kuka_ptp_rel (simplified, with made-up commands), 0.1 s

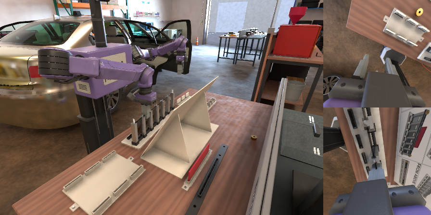R joints 116 41 64 121 -52 -87 8, 406 -115 115, 0 0 -100, 100 2 0, 3. L joints 126 109 72 123 -35 -142 81, 330 470 182, 0 0 -100, 17 -99 0, 46. Torso joints 789. Base. Camera 837 -738 537, -43 78 -45, 88 48 -1

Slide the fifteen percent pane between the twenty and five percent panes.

R: PTP_REL {A1 0.02, A2 0.09, A3 -0.01, A4 0.08, A5 -0.02, A6 0.05, A7 0.04}
R: GRIP(29.6)
L: PTP_REL {A1 -0.02, A2 0.04, A3 0.05, A4 0.04, A5 0.04, A6 -0.04, A7 0.03}
